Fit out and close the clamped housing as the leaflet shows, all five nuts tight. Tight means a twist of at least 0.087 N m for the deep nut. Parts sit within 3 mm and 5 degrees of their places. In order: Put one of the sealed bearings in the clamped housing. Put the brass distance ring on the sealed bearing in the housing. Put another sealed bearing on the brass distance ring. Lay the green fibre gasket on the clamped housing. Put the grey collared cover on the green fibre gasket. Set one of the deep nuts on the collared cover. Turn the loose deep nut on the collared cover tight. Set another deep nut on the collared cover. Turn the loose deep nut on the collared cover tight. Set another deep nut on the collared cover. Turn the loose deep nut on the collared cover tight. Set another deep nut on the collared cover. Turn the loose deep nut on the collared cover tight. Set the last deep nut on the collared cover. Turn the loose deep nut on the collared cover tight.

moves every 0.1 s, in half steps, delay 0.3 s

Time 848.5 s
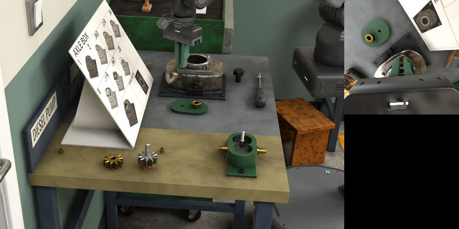C529 R510672626499600499422500563009e583560648

R501498504500536500500
R501498504500532500500
R501498504500528500500
R501498504500526500500
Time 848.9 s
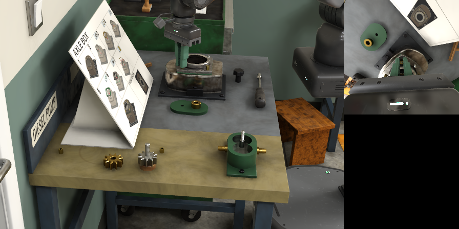C529 R510672626500600500437500578009e583560648

R501498504500522500500
R500498502500514500500
hold
hold
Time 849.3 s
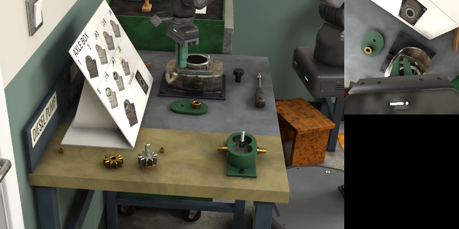C529 R510672626500600500454500589010e583560648

R500498502500502500510
R500498502500500500505
hold
hold
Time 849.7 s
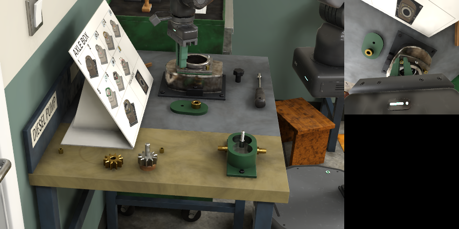C529 R510672626500600500458500591010e583560648

hold
hold
R502496502
R502486502500502500500
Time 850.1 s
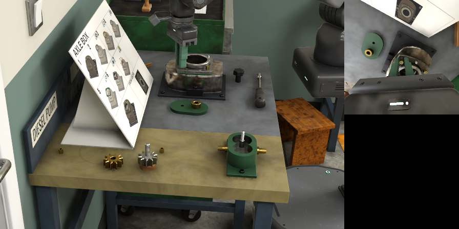C529 R510672626500600500458500591015e583560648

R503476504500504500506
R504468509500518502500
R506466517500536500500
R508472527500544500500
R507480533500546500500
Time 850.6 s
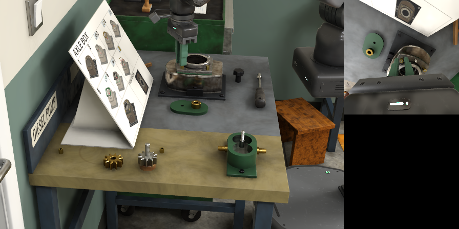C529 R510668626500600500461500592015e585558649

R510488537500546500500
R512494536500544500500
R511496530500530500500
R508498521500514500500
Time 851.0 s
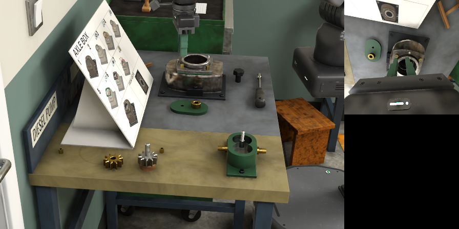C529 R511663633500600500498500600021e587555653

R504500511500506500500
hold
hold
hold
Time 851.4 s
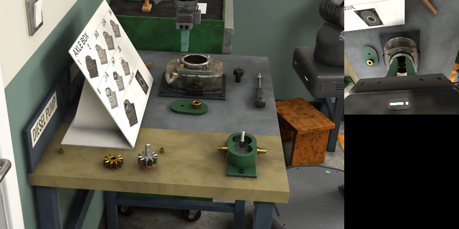C529 R513663638500600500513500599021e589554655

B500502500
B502509500
B505518500
B507528500
B509536499
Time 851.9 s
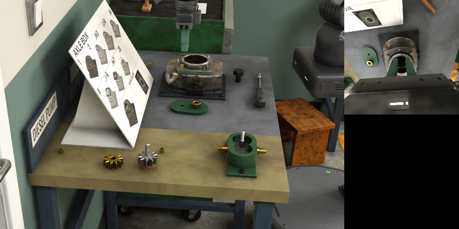C529 R513663638500600500513500599021e588554654

B511544499
B512551499
B513556499
B515560499
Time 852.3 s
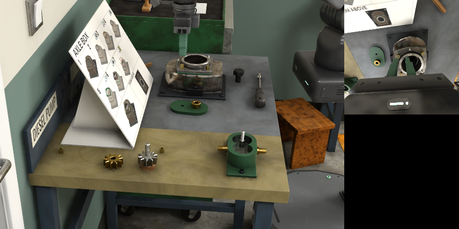C529 R510663624500600500513500599021e585554638

R502498500 B516563500
B516565499
B516566499
B516565499
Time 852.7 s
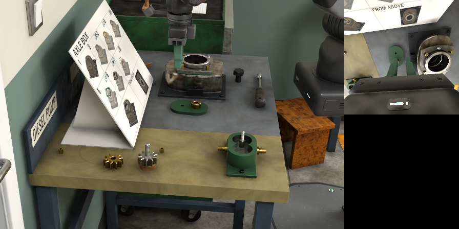C529 R505663595500600500513500599021e581554612

B515562499
B514558499
B513553500
B512547500
